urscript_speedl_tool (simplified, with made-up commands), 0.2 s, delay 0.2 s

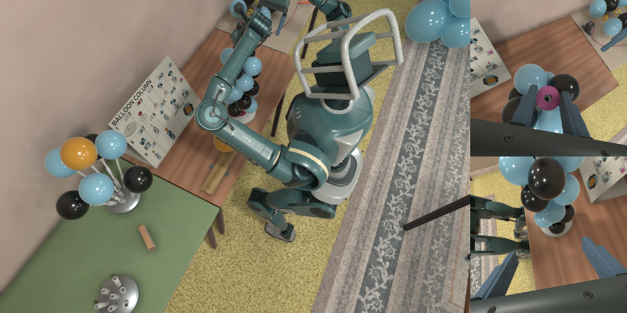R 129 802 997, -27 80 -54, -89 1 46, 91. L 26 737 836, -22 80 56, 93 0 36, 32. Base. Camera 1144, 0 89 46, 100 0 0

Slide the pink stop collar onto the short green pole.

right: speedl(in_tool([0.000, 0.000, 0.000, 0.00, 0.00, 0.00]), a=5)
right: rq_move(44)
left: speedl(in_tool([-0.014, 0.002, 0.021, 0.00, 0.00, 0.00]), a=5)
left: rq_move(186)
set_base([0.000, 0.000, 0.00])
